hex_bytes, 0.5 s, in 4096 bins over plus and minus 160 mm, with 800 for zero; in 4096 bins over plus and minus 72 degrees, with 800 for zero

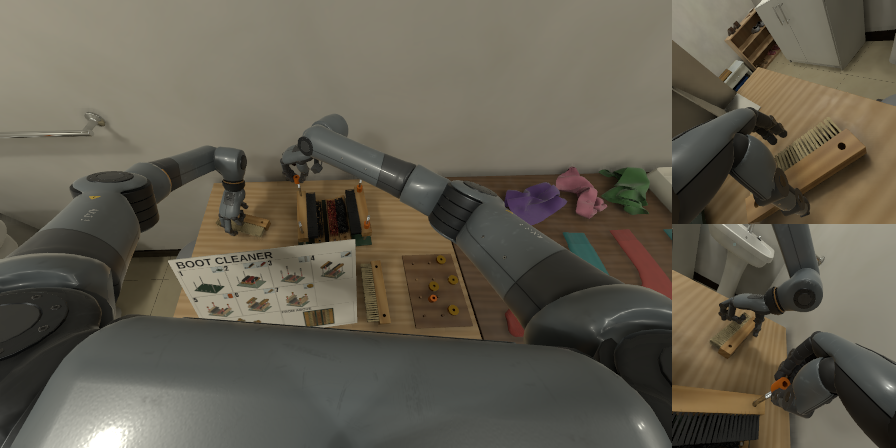R -126 558 493, -4 100 1, -95 -4 32, 10, tips 17 33 123, 25 60 125, 6 58 125, -14 43 56. L -347 692 422, 3 99 10, 28 -10 96, 86, tips 17 5 124, 28 -98 125, 6 -98 125, -13 -40 67. Base. Head 4 60. Camera 741, 0 87 50, 100 0 0

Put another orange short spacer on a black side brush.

7F37E189F80E7FD800FFF7F77F180180080C801800800800800800800800800800800800800184800800800800800800800800800800800800800800800800800
